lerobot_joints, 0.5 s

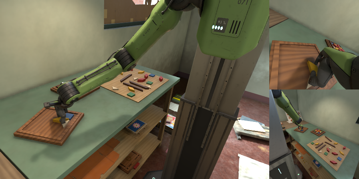R joints 1 36 70 -82 107, 350 -549 30, 4 -1 -100, -35 -94 0, 13, tips 17 27 107, 17 65 108, 6 44 64, -10 42 58. Torso joints 870. Base. Camera 724 74 572, -75 -46 -47, -56 82 9
{"j1.pos": 1.4, "j2.pos": 36.0, "j3.pos": 70.0, "j4.pos": -81.5, "j5.pos": 107.0, "grip.pos": 13, "thumb_x.pos": 17.4, "thumb_y.pos": 27.0, "thumb_z.pos": 107.2, "index_x.pos": 17.4, "index_y.pos": 65.0, "index_z.pos": 108.2, "middle_x.pos": 6.1, "middle_y.pos": 44.5, "middle_z.pos": 64.2, "ring_x.pos": -9.9, "ring_y.pos": 42.0, "ring_z.pos": 57.6, "t1.pos": 870.0, "forward.pos": 0.0, "left.pos": 0.0, "turn_left.pos": 0.0}

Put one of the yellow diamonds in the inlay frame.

{"j1.pos": 1.4, "j2.pos": 36.0, "j3.pos": 70.1, "j4.pos": -81.6, "j5.pos": 107.0, "grip.pos": 20, "thumb_x.pos": 16.9, "thumb_y.pos": 22.5, "thumb_z.pos": 107.2, "index_x.pos": 16.5, "index_y.pos": 70.1, "index_z.pos": 108.3, "middle_x.pos": 6.1, "middle_y.pos": 44.5, "middle_z.pos": 65.2, "ring_x.pos": -9.9, "ring_y.pos": 41.2, "ring_z.pos": 58.4, "t1.pos": 870.0, "forward.pos": 0.0, "left.pos": 0.0, "turn_left.pos": 0.0}
